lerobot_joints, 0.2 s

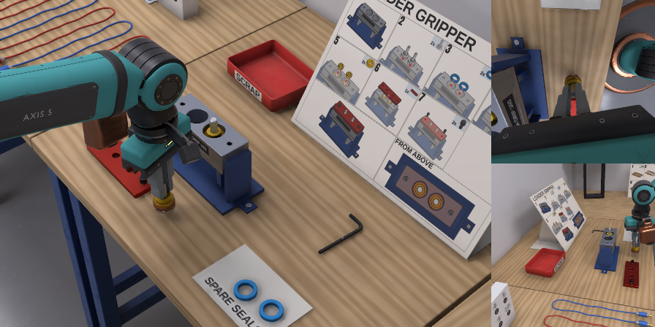R joints -3 -22 129 0 73 -102, 420 19 68, 0 0 -100, -97 -26 0, 10. Camera -18 -731 956, 45 56 -70, 77 -63 0
{"j1.pos": -3.0, "j2.pos": -21.9, "j3.pos": 128.9, "j4.pos": -0.1, "j5.pos": 72.8, "j6.pos": -102.0, "grip.pos": 9}

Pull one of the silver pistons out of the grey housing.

{"j1.pos": -3.0, "j2.pos": -21.7, "j3.pos": 129.9, "j4.pos": -0.1, "j5.pos": 71.6, "j6.pos": -102.0, "grip.pos": 0}
